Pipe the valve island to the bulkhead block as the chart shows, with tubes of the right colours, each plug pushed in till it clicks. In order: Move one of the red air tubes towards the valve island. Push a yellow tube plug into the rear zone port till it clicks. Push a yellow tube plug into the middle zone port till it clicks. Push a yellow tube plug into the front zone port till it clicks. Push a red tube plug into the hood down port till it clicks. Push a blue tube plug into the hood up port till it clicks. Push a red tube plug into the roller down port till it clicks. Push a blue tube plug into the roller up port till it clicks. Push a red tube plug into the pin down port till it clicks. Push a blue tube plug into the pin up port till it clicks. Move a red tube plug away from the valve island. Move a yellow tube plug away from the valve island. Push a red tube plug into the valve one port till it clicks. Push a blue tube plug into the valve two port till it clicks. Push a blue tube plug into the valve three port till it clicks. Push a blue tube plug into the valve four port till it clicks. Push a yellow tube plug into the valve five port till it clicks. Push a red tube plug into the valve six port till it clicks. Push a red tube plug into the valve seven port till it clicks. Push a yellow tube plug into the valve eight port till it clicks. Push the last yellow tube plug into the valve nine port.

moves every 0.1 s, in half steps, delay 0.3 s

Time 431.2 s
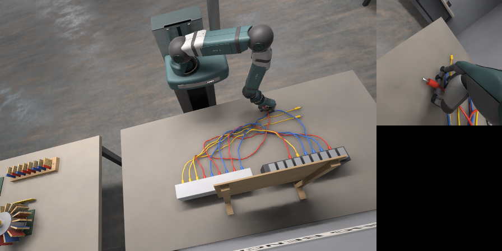C562 R564797406500599484600500498000t518535606i524551606m507543568e539656410

R504492503502502499500m500501498
R510486506506506499500t500508497i497494497m500501498
R516484512511510499500t500505498i496496498
R526486522517516498500t500504498i497497498
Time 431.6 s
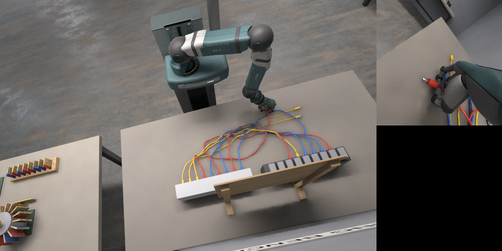C562 R564796406500599484600500498000t518535606i524551607m507544565e539656410

R537490530522522495500i499496498
R541496532525526495500t500505498i501495498
R538500532525524495500t500506497i501494497
R532502526520520496500t500507497i501493497
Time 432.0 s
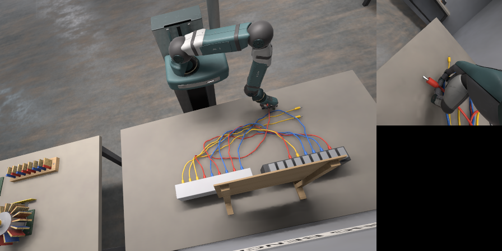C562 R568794409500600492599499490000t518535606i519552608m507545563e539653413

R525502521514514497500t501508496i501493496
R518506515511510499500t500507497
R513508511508508498500t500505498i499496498
R508510507506506499500
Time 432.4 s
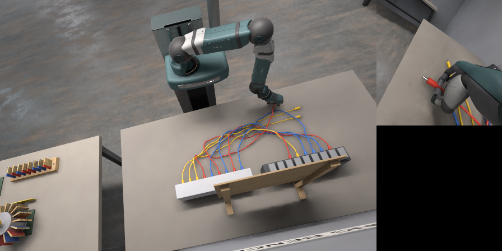C562 R576793416504600509596499472000t518535607i520551608m507545563e540654417

R505510504504504498500m500500501
R502506504502502499500t500503498i500499498m500500503
Rt500500499i500505499
Rt500498500i499509500m500499506
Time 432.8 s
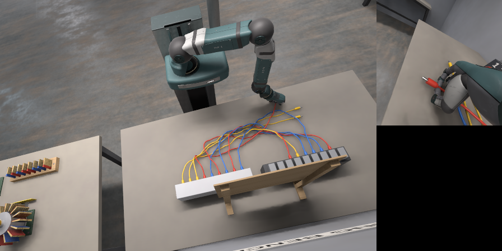C562 R579795418505599515594500466000t518534607i520551608m507545563e541656418

Ri499509500m499500506
Rm499500506
Rm500500505
hold
